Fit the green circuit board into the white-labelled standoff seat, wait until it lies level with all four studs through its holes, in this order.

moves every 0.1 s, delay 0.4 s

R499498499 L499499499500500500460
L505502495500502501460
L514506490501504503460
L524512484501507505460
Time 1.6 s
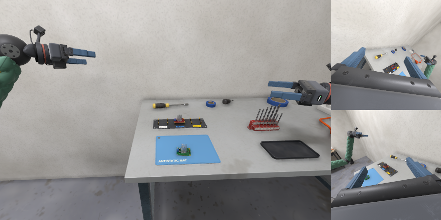C529 R595545371413507549550500587110e663640269 L424524402573521566568466435110e332604297

L534518477501510507472
L539520474501512508500
L541521473501513509500
L541522474501513509500
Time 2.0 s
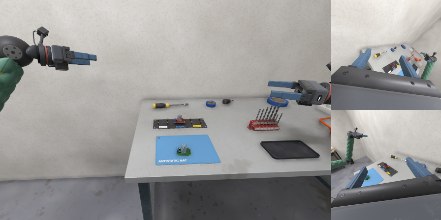C529 R595545371413507549550500587110e663640269 L429526399575523563566469432069e333604297

L540522473502513509500
L538522474502512509500
L539523474501512509500
L539524474501513509500
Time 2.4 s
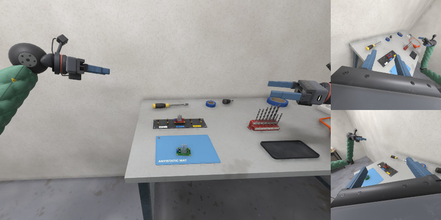C529 R595545371413507549550500587110e663640269 L446536388581532549557478420052e335606300

L539524475501513508500
L538525475501512508500
L537525476501512509500
L537527475501513509500
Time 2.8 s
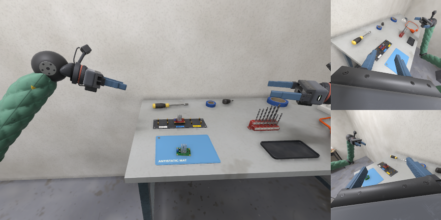C529 R595545371413507549550500587110e663640269 L464547377584542535543487411052e340608305

L537528476501513509500
L535528478501512509500
L535530478501512509500
L533532480501512508500
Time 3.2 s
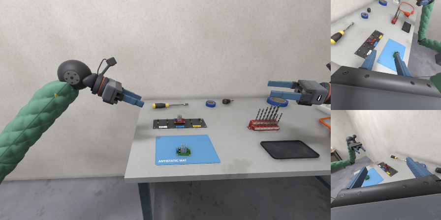C529 R595545371413507549550500587110e663640269 L481558367583553520527494404052e347609312

L532534482502513508500
L526532485502511508500
L518526490501508506500
R499498498 L511519494500506504500
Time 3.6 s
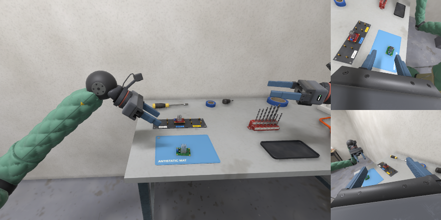C529 R595545371413507549550500587110e663640269 L497572357577563506509498400052e357611321

L505511497500503503500
L502505499
L500501499500501500500
hold
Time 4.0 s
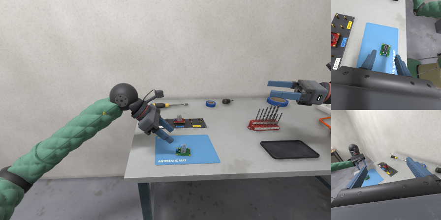C529 R594545371413507549550500587110e663640269 L507585352570571496494500400052e366614326

hold
hold
hold
hold
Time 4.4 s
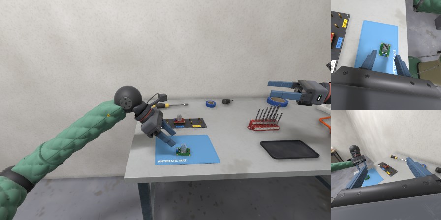C529 R595545371413507549550500587110e663640269 L508588352569572494492500400052e368615327

L499497498
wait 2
L500500499
L506504498501500500500
L512508498e514508504
L517512498e516511504
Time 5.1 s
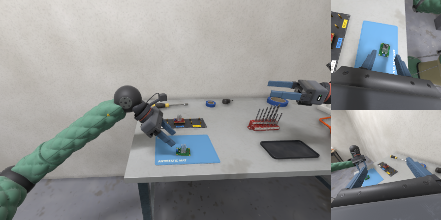C529 R595545371413507549550500587110e663640269 L508587351569572494492500400052e368615327

L518515498e516512503
L514513497
L509509498
L504505499
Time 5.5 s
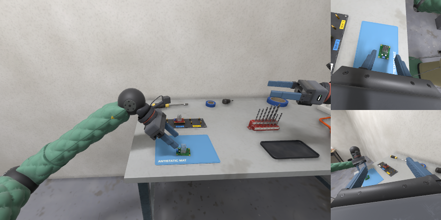C529 R595545371413507549550500587110e663640269 L512590351569572494492500400052e370616327

L502503499
hold
hold
hold
